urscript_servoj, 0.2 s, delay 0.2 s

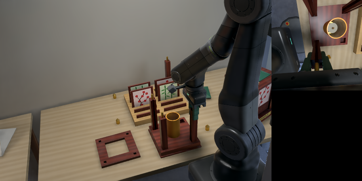R joints -24 9 127 0 45 -63, 299 34 169, 0 0 -100, 100 -5 0, 24. Torso joints 450. Camera -479 452 899, 80 -20 -56, -31 -95 -10
servoj([-0.4140, 0.1510, 2.2093, 0.0008, 0.7831, -1.1037])
rq_move(200)
set_torso([0.450])

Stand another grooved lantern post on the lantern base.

servoj([-0.4139, 0.1607, 2.2150, 0.0020, 0.7685, -1.1047])
rq_move(168)
